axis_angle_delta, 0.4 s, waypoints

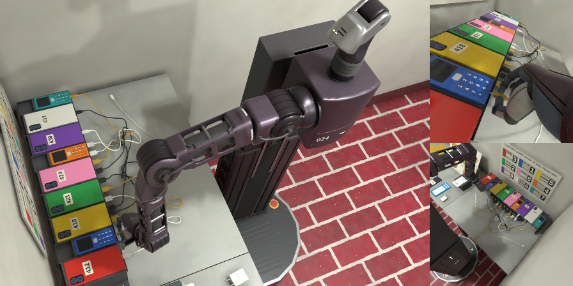R 57 -571 94, -2 -36 -93, -100 9 -1, 0, tips 15 30 90, 17 46 92, 5 38 53, -9 36 47, -18 35 42. Base. Camera 569 -668 1450, -44 30 -84, 39 91 12

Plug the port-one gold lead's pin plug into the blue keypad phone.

position: 0.0 -1.1 0.0; rotation: 0.12 -0.05 -0.99 0.5; gripper: 0.1; thumb: 0.3 1.7 -1.0; index: 0.2 -1.6 -1.2; middle: 0.0 0.0 0.0; ring: 0.0 0.0 0.0; little: 0.1 -0.1 0.1
base: -0.1 0.0 0.0
